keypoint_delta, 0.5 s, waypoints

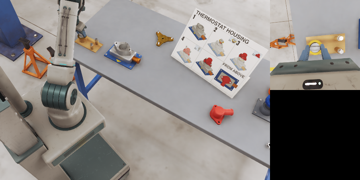R -292 1083 1095, 17 95 26, 84 0 -55, 35. Base. Camera 1144, 2 84 54, 100 -2 0

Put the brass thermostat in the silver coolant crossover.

R505447497529501481471501519 B500500500
